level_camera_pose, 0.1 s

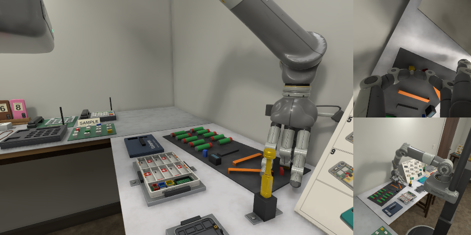R 292 245 464, -3 100 -4, -61 -5 -79, 7, tips 0 -17 158, 30 115 165, 0 13 160, -30 115 165. Camera 270, -1 24 97, 100 3 0
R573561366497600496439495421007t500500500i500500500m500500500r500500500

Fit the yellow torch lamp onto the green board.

R572558366497600496441495420000t500503498i500496503m500495498r500496503
